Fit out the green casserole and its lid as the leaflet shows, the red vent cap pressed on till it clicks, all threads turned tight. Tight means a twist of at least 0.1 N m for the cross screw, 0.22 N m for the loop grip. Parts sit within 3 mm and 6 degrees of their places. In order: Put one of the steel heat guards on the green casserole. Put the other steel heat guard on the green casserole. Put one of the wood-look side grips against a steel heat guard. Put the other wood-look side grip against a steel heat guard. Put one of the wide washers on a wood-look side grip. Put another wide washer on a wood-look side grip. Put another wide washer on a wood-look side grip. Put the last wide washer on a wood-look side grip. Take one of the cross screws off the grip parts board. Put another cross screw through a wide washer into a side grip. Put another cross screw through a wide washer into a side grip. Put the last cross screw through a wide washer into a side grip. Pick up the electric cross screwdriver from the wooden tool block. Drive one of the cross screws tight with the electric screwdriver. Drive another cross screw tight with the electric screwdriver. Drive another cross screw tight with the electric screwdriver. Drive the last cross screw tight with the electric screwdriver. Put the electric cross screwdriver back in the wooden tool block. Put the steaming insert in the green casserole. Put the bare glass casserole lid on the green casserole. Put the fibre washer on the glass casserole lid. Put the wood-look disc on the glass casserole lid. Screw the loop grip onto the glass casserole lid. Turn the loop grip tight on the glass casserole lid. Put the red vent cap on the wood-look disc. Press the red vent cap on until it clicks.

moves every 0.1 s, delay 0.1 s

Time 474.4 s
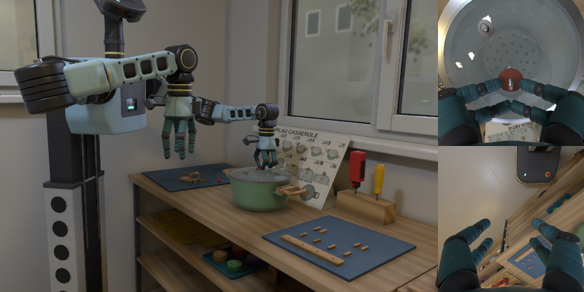C510 R475541468500600500518500598065t519459631i519540631m481540631r481460631e416503423 L545580579500600500479500598021t519518609i519481609m481494608r481506608e488529630

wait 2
Lt500498499i500503498m500502499r500498499
Lt500500501i500500501m500501500r500501500
Lt500502500i500498500m500498500r500502500
Lt500505500i500495500m500495500r500504500
Lt500510502i500491503m500484500r500516500
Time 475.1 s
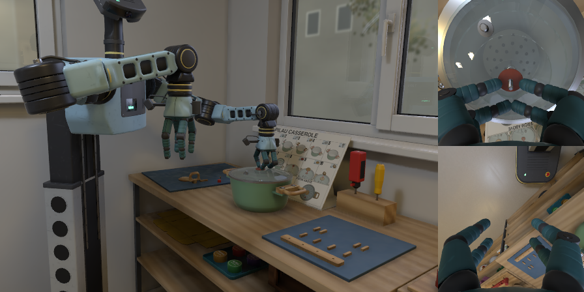C510 R475541468500600500518500598065t519459631i519540631m481540631r481460631e416503423 L545580579500600500479500598024t519520609i519479609m481492608r481508608e488529630

Lt500511504i500487506m500482502r500518502
Lt500510504i500488506m500485502
Lt500508504i500489506m500491502
Li500491505r500504501
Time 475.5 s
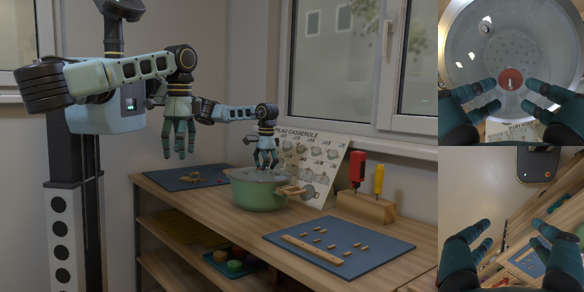C510 R475541468500600500518500598065t519459631i519540631m481540631r481460631e416503423 L545579579500600499479501598040t519528612i519472613m481476610r481525610e488529630

Lt500506503i500491505
Lt500501500i500500501m500501500r500499500
Lt500496498i500505498m500504498r500496499
Lt500494498i500508497m500506498r500494498
Lt500496498i500506497m500504498r500496498
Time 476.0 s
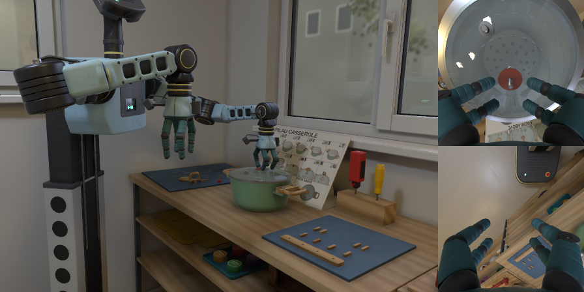C510 R475541468500600500518500598065t519459631i519540631m481540631r481460631e416503423 L545579579500600499479501598039t519528612i519472613m481476610r481524610e488529630

Lt500497498i500505497r500498499
Lt500499499i500501498m500499500r500501500
L499500501t500501500i500499500m500497501r500502501
L499493500r500503502
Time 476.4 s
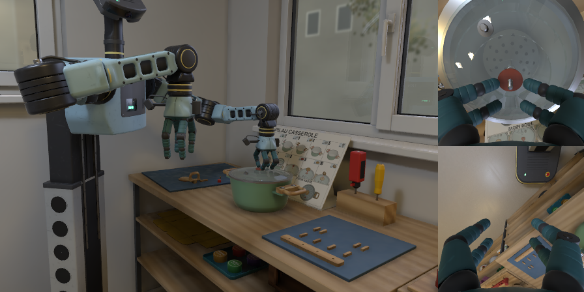C510 R475541468500600500518500598065t519459631i519540631m481540631r481460631e416503423 L545580579500600500479500598030t519523609i519478609m481479609r481522609e488529630

L499484500t500504502i500496502m500495502r500504502
L499472500t500503501i500497501
L499474501r500503501
hold
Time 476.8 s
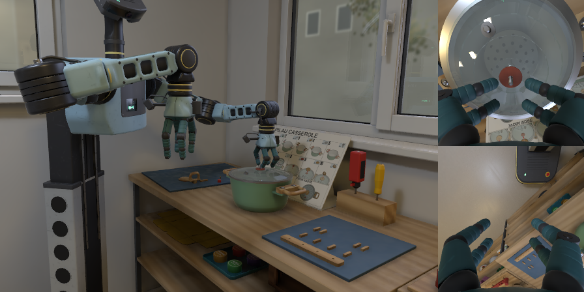C510 R475541468500600500518500598065t519459631i519540631m481540631r481460631e416503423 L545574579500600500479500598036t519527611i519474611m481474611r481525611e488527631

Lr500501500
hold
hold
L499493501
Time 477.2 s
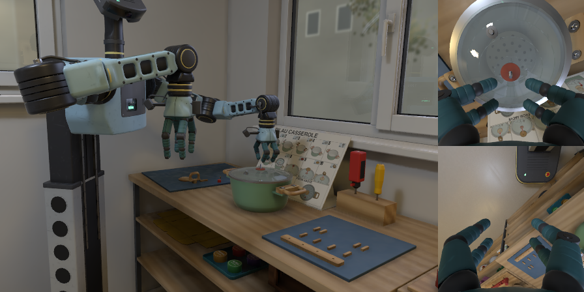C510 R475541468500600500518500598065t519459631i519540631m481540631r481460631e416503423 L545572579500600500479500598037t519527611i519474611m481473611r481526611e489526631

L499485501
L499476501
L499473501
L499479501
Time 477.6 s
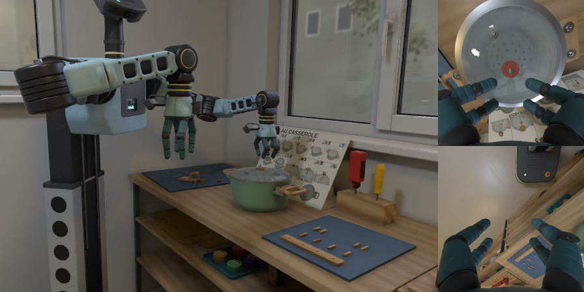C510 R475541468500600500518500598065t519459631i519540631m481540631r481460631e416503423 L545566579500600499479501598037t519527611i519474611m481473611r481527611e489524631

hold
L499495500
hold
hold
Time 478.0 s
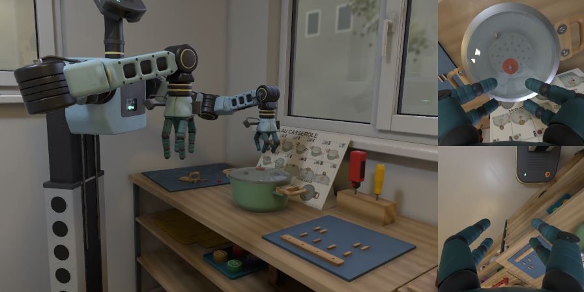C510 R475541468500600500518500598065t519459631i519540631m481540631r481460631e416503423 L545563579500600500479500598037t519527611i519474611m481473611r481527611e490523631

hold
B500499503
B502495513
B504490528
B507484542
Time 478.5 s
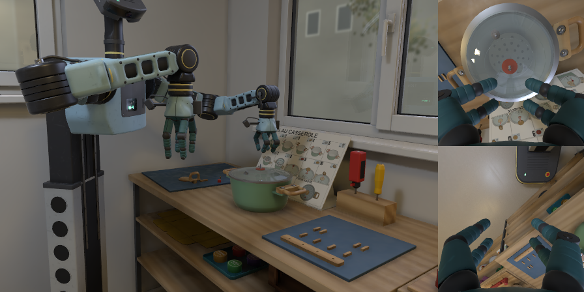C510 R477541469500600500516500599065t519459631i519540631m481540631r481460631e421503422 L544563581500600499477501597037t519527611i519474611m481473611r481527611e487523632

B509480554
B511476565
B512474573
B513473577
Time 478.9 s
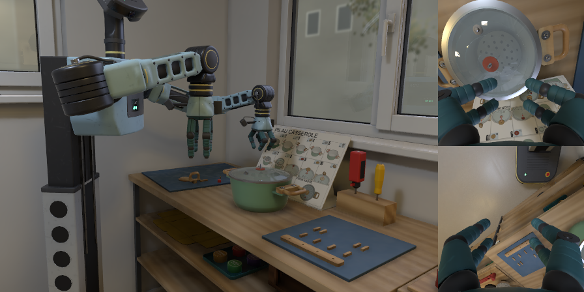C510 R493541473500600500500500600065t519459631i519540631m481540631r481460631e446503418 L541563595500600500461500592037t519527611i519474611m481473611r481527611e475523636

B514472578
B513473576
B512475570
B511478562
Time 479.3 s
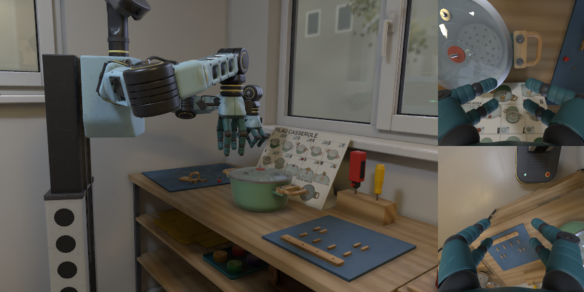C510 R512541483500600500478500598065t519459631i519540631m481540631r481460631e478503419 L532563612500600500442500582037t519527611i519474611m481473611r481527611e459523638

B509481552
B506485540
B504491525
hold
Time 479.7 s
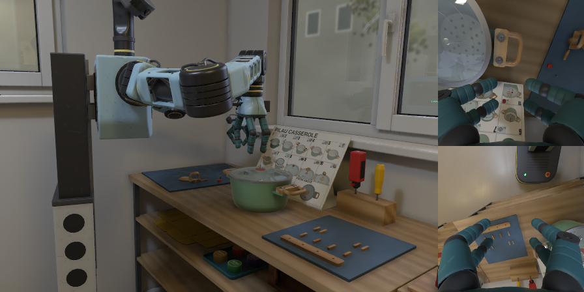C510 R523541491500600500465500594065t519459631i519540631m481540631r481460631e495503422 L524563622500600500431500573037t519527611i519474611m481473611r481527611e450523638

hold
hold
hold
hold
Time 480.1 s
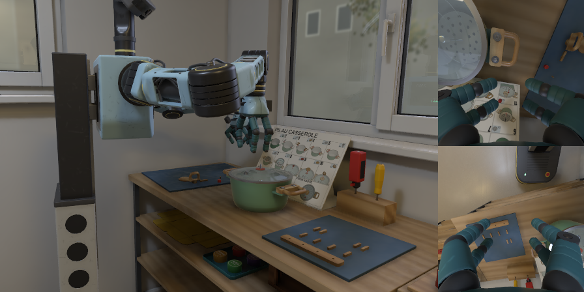C510 R523541492500600500464500593065t519459631i519540631m481540631r481460631e496503422 L524563623500600500431500572037t519527611i519474611m481473611r481527611e450523638

L498500501500501500500t500501501i500499501r500501501
L488504507500505500500t500510509i500488510m500488510r500512510
L474510515500511500500
L456519526500518500500t500508508i500489509m500489509r500510509
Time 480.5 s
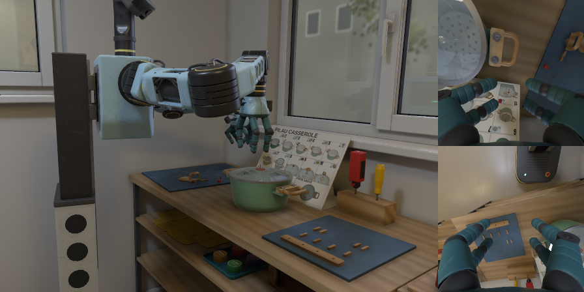C510 R523541492500600500464500593065t519459631i519540631m481540631r481460631e496503422 L522564624500600500433500574046t519532616i519469615m481469615r481531615e447524640

L441525535500525500500t500505504m500495504
L431529541500529500500
L426531544500532500500
L424532545500533501500
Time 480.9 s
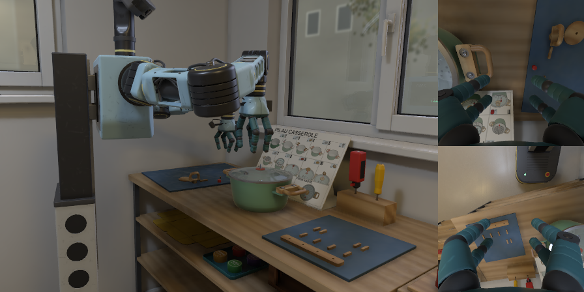C510 R523541492500600500464500593065t519459631i519540631m481540631r481460631e496503422 L505572635501600500455500589062t519539622i519461621m481461621r481538622e426524649

L424532545500533501500
L425531544500533501500
L426531544500533501500
L429535542500532501500
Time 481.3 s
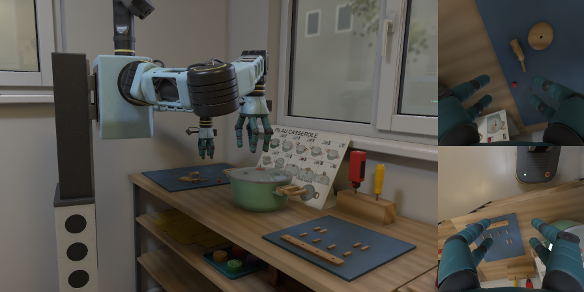C510 R523541492500600500464500593065t519459631i519540631m481540631r481460631e496503422 L481582650501600500490500599062t519539622i519461622m481461621r481538622e403514653

L436540538501531500500
L454544527501527500500
L473542515501522500500
L489530505
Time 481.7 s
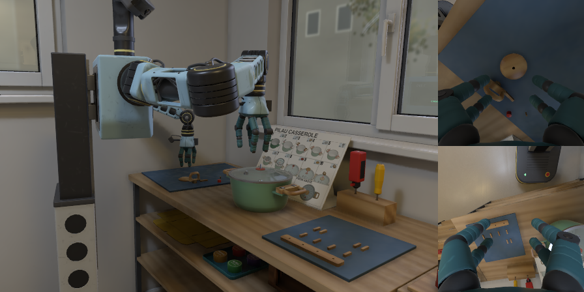C510 R523541492500600500464500593065t519459631i519540631m481540631r481460631e496503423 L463595661501600500523500597062t519539622i519461622m481461621r481538622e394507653

L496517501500507500500
hold
L499501499
hold
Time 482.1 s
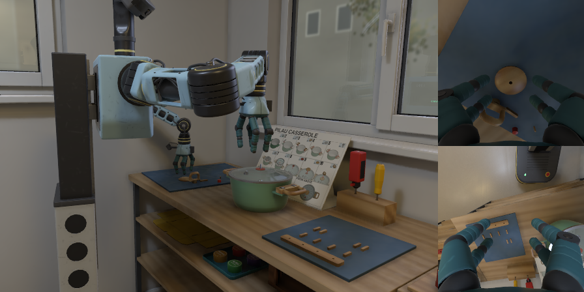C510 R523541492500600500464500593065t519459631i519540631m481540631r481460631e496503423 L461601662500600500532500595062t519539622i519461622m481461621r481538622e395509653

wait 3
L500499500
hold
hold
L500499499
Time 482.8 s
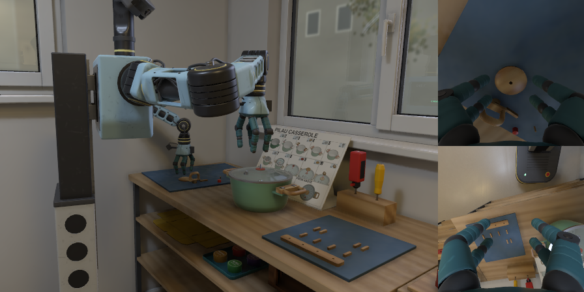C510 R523541492500600500464500593065t519459631i519540631m481540631r481460631e496503423 L461601662500600500532500595062t519539622i519461622m481461621r481538622e395509653

hold
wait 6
L502505498500504500500
L504510497500509500500
L505517497500513500500
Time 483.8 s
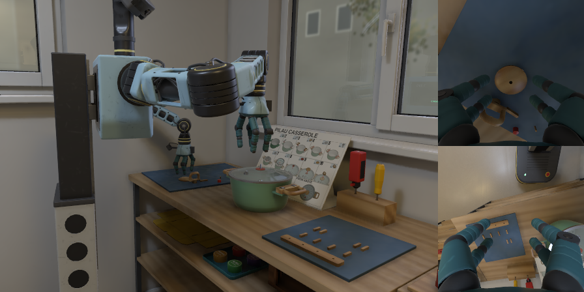C510 R523541492500600500464500593065t519459631i519540631m481540631r481460631e496503423 L462603662500600500535500594062t519539622i519461622m481461621r481538622e395510653

L503520498500515500500
L502519499501511500500
L500516499501507500500
L499512499
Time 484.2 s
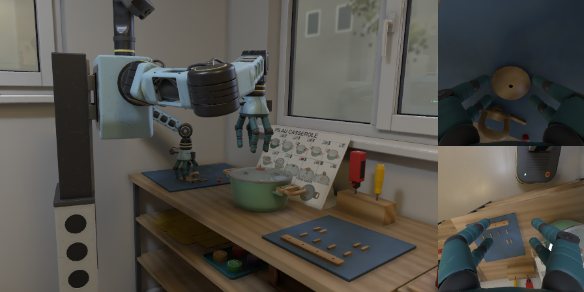C510 R523541492500600500464500593065t519459631i519540631m481540631r481460631e496503423 L463609662500600500547500588062t519539622i519461622m481461621r481538622e398515652

L499509499
hold
hold
hold
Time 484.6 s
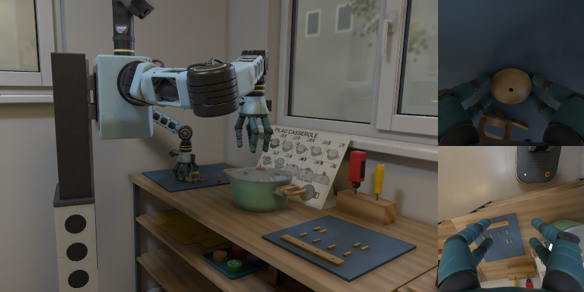C510 R523541492500600500464500593065t519459631i519540631m481540631r481460631e496503423 L463610662500600500548500588062t519539622i519461621m481461621r481539622e398516652

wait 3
Lt500493494i500508494m500507494r500493494
hold
Lt500493494m500507494r500493494
L499501500t500496496i500504496m500506494r500494494
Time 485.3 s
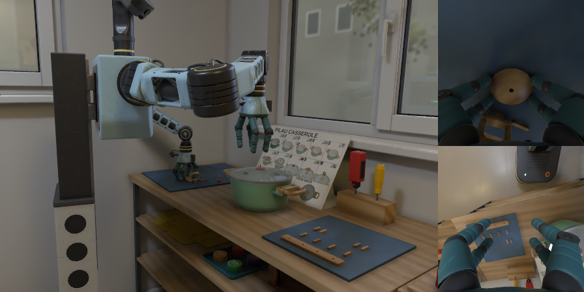C510 R523541492500600500464500593065t519459631i519540631m481540631r481460631e496503423 L463611662500600500548500588050t519533617i519467617m481467617r481533617e398516652

Lt500502501i500498501m500505495r500495495
L499501499m500504496r500496496
L499503499t500499500i500501500m500501500r500499500
L499504499t500494498i500507498m500503500r500496500
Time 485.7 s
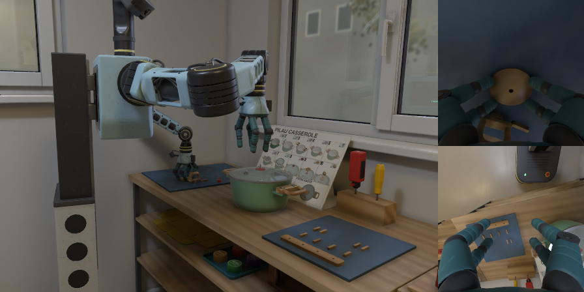C510 R523541492500600500464500593065t519459631i519540631m481540631r481460631e496503423 L463611662500600500548500588050t519533616i519467616m481472612r481528612e398516652

Lt500493497i500508497m500504500r500496500
L499504500t500494497i500509497m500505499r500495499
Li500509496m500506498r500494498
Lt500493497i500510496m500507498r500493498
Lt500492497i500511496m500508498r500493498
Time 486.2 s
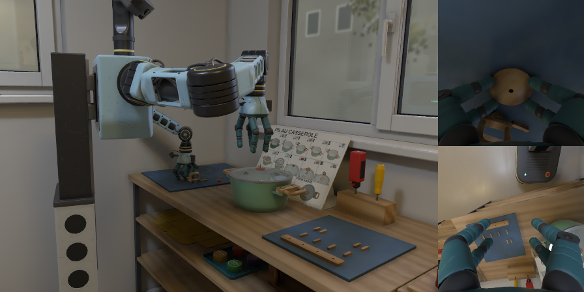C510 R523541492500600500464500593065t519459631i519540631m481540631r481460631e496503423 L463611662500600500548500588046t519531615i519469615m481474611r481526611e398516652

Li500512495m500508498r500493498
Lt500491496i500513495
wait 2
L499495499
L500483499
L504462495500502500500r500497500
L510445489500505500500t500494495i500509493m500505496r500495496
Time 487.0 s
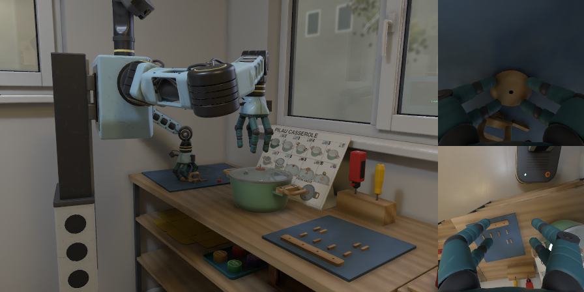C510 R523541492500600500464500593065t519459631i519540631m481540631r481460631e496503423 L463609662500600500548500588030t519524611i519478612m481480610r481520610e397514652

L523442472500508500500t500491494i500510492m500509494r500490494
L529454465500508500500t500494499i500506499m500505500r500495500
L524474472t500496501r500497502
Lt500497502i500502503m500502503r500498503
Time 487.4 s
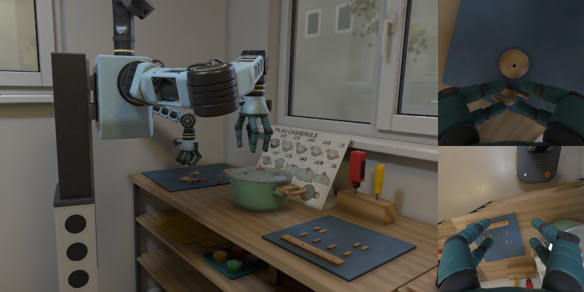C510 R523541492500600500464500593065t519459631i519540631m481540631r481460631e496503423 L470592654501600500554499584013t519516607i519487606m481487606r481514607e398512653

Lt500496501i500503502m500503502r500497502
Lt500495501i500504501m500504501r500496501
Lt500495500i500505500m500505500r500495500
L500499499t500495500i500505500m500505500r500495500
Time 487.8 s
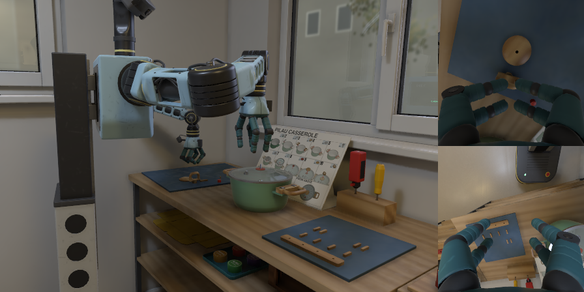C510 R523541492500600500464500593065t519459631i519540631m481540631r481460631e496503423 L472591652500600500555500583006t519511609i519490609m481489609r481511609e399512653

L500499499t500495500i500505500m500505500r500495500
Lt500495500i500504500m500505500r500495500
Lt500498499i500503498m500503498r500497498
Lt500498498i500503498m500503498r500497498
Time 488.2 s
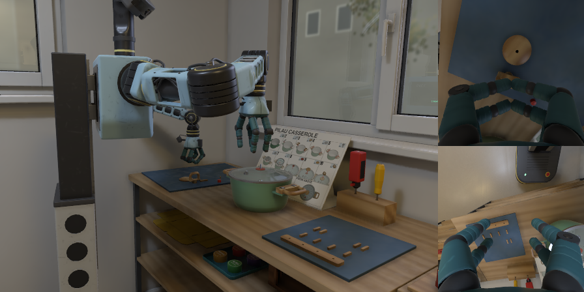C510 R523541492500600500464500593065t519459631i519540631m481540631r481460631e496503423 L472591651500600500555500583000t519506609i519494609m481494609r481506609e399512653

Lt500498498i500504497m500503497r500496497
Li500504498m500503498
hold
Lr500497498
L498501501t500499500i500502499m500502499r500498499
L495507504500499500500t500507504i500494504m500494504r500506504
L491513509500497500500t500520509i500478509m500479509r500521509
L487518513500496500500t500524508i500471509m500471509r500529509
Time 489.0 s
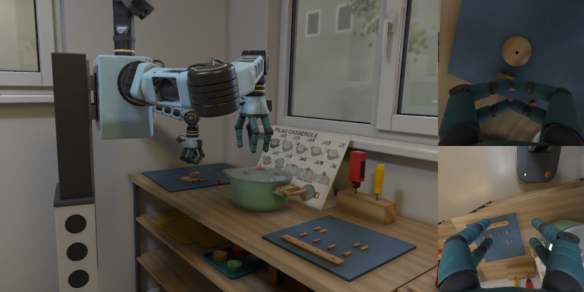C510 R523541492500600500464500593065t519459631i519540631m481540631r481460631e496503423 L471593653500600500555500584007t519513613i519489613m481489612r481511613e398512653

L485521515500496500500t500525506i500473507m500473507r500527507
L484522515500496500500t500516503
L485522515500496500500t500508501m500492501r500508501
L485521515500496500500
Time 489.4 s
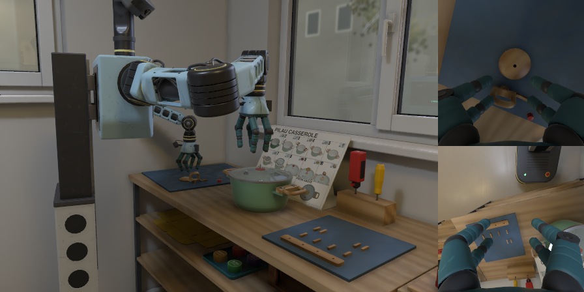C510 R523541492500600500464500593065t519459631i519540631m481540631r481460631e496503423 L467600658500600499551500586057t519537620i519464620m481464619r481536619e397512653

L486519514501496500500
L490513509
hold
hold
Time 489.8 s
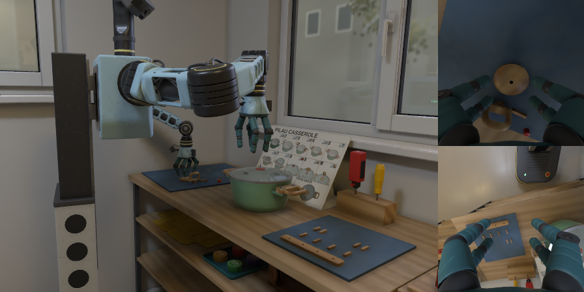C510 R523541492500600500464500593065t519459631i519540631m481540631r481460631e496503423 L463605661500600500548500588058t519537619i519463620m481463619r481537619e397513652

L499500500
hold
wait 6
L500505499
L500511498
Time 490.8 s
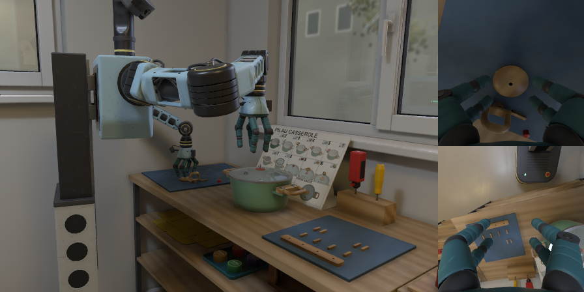C510 R523541492500600500464500593065t519459631i519540631m481540631r481460631e496503423 L463605662500600500548500588059t519537619i519463620m481463619r481537619e397513652

L500514498
L500512499
L499509500500500500500
L499507499
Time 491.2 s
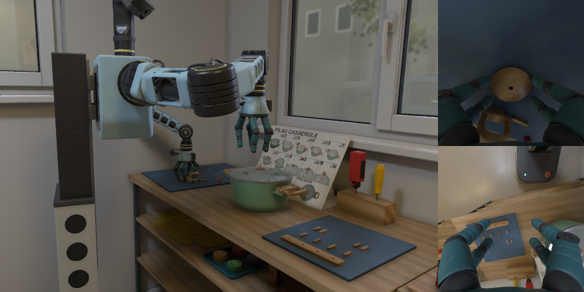C510 R523541492500600500464500593065t519459631i519540631m481540631r481460631e496503423 L464609661500600500548500588059t519537619i519463620m481463619r481537619e398516652

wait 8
L499500500
L499502500r500501500
L499503500
L499504500
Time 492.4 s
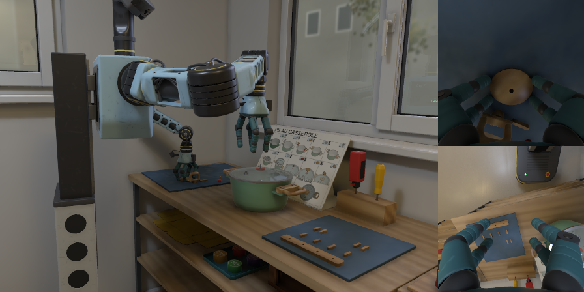C510 R523541492500600500464500593065t519459631i519540631m481540631r481460631e496503423 L463611661500600500548500588059t519537619i519462619m481463619r481537619e398516652

L499505500
Lr500501501
Lt500500501
Lm500499501
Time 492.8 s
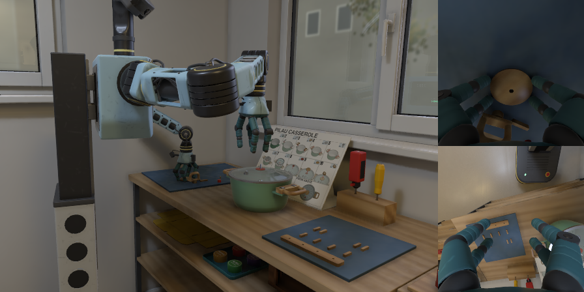C510 R523541491500600500464500593065t519459631i519540631m481540631r481460631e496503423 L463611661500600500548500588059t519537620i519462619m481463619r481537619e398517652

Li500500501
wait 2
Lt500498500i500504500m500503500r500497500
Lt500494499i500510498m500510498r500491498
Lt500490497i500516496m500516496r500485496
Lt500489497i500516495m500516495r500484495
L499504499t500494498i500508497m500508497r500492497
Lt500501499i500500499m500499499r500500499
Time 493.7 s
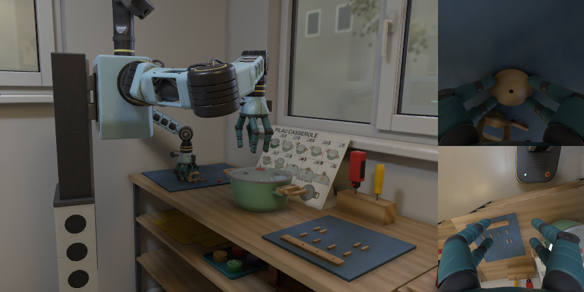C510 R523541492500600500464500593065t519459631i519540631m481540631r481460631e496503423 L464611661500600500548500588044t519531617i519470617m481471617r481530617e398517652

L499505499t500502500i500498500m500497500r500502500
Lt500503500i500497500
Lm500496500r500502500
Lm500497501
L499505500t500500499i500499500m500499500
hold
Lr500501500
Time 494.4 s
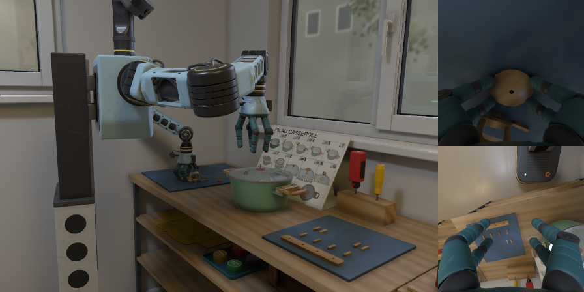C510 R523541492500600500464500593065t519459631i519540631m481540631r481460631e496503423 L464611661500600500548500588048t519532616i519468616m481468616r481531616e399517652

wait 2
Lt500499501i500502500m500503500r500498500
Lt500497500i500505499m500506499r500495499
L499505499
Lt500496499i500506498m500506498r500495498
Lt500496498i500506498r500495498
Lt500495498i500507498m500506498r500494498
Lt500494498i500508497m500507497r500492497
